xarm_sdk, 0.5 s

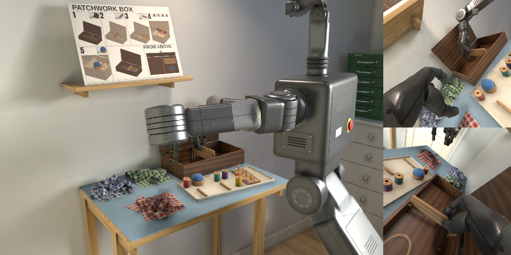R 580 -135 90, -5 4 -100, 22 97 3, 1, tips 16 39 125, 24 55 126, 5 55 126, -10 43 56, -22 42 51. L 462 177 171, 26 -22 -94, -73 60 -34, 73, tips 15 -2 125, 24 -90 126, 6 -91 125, -10 -40 66, -21 -39 60. Base. Camera -393 1082 604, 62 -74 -26, -77 -64 -2
right.set_servo_cartesian([580.0, -134.7, 89.8, 178.3, -3.5, 167.1])
right.set_gripper_position(13)
right.move_thumb(15.9, 38.6, 124.9)
right.move_index(23.8, 55.2, 125.8)
right.move_middle(5.4, 55.0, 125.6)
right.move_ring(-9.9, 43.0, 55.6)
right.move_little(-21.9, 42.0, 50.9)
left.set_servo_cartesian([461.9, 176.8, 171.3, -160.1, 0.0, -129.3])
left.set_gripper_position(648)
left.move_thumb(15.4, -2.4, 124.5)
left.move_index(23.8, -90.4, 125.7)
left.move_middle(6.4, -90.9, 125.3)
left.move_ring(-9.8, -40.0, 66.0)
left.move_little(-21.1, -38.7, 59.8)
base.move(0.0, 0.0, 0.0)

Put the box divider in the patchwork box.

right.set_servo_cartesian([580.0, -135.4, 86.6, 178.3, -3.4, 167.0])
right.set_gripper_position(0)
right.move_thumb(19.4, 52.2, 120.4)
right.move_index(22.5, 47.3, 122.7)
right.move_middle(5.3, 50.1, 123.4)
right.move_ring(-10.0, 43.2, 55.3)
right.move_little(-21.5, 42.0, 50.9)
left.set_servo_cartesian([461.9, 176.7, 171.3, -160.1, 0.0, -129.3])
left.set_gripper_position(649)
left.move_thumb(15.5, -2.5, 124.4)
left.move_index(23.7, -90.6, 125.7)
left.move_middle(6.4, -91.3, 125.3)
left.move_ring(-9.8, -39.9, 66.0)
left.move_little(-20.8, -38.7, 59.8)
